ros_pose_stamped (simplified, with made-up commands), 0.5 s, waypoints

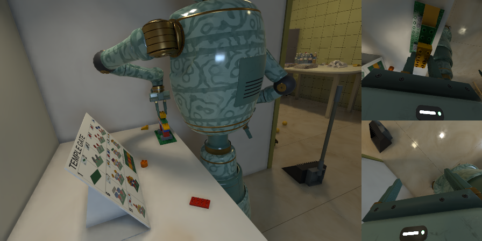R 26 -335 732, -34 -30 -89, -62 78 -3, 110. L 334 78 909, -17 7 -98, -41 -91 0, 30. Base. Camera -492 624 1240, 72 -59 -37, -66 -75 -8
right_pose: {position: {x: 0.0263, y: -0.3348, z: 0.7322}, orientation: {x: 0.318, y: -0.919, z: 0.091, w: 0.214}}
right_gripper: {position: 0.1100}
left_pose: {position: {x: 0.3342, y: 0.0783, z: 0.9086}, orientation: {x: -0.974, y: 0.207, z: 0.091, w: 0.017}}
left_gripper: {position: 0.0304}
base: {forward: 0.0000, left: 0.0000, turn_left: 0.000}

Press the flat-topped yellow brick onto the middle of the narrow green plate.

right_pose: {position: {x: 0.0261, y: -0.3346, z: 0.7323}, orientation: {x: 0.318, y: -0.919, z: 0.091, w: 0.214}}
left_pose: {position: {x: 0.3340, y: 0.0792, z: 0.8944}, orientation: {x: -0.974, y: 0.206, z: 0.089, w: 0.029}}
left_gripper: {position: 0.0206}
base: {forward: 0.0001, left: 0.0000, turn_left: 0.000}
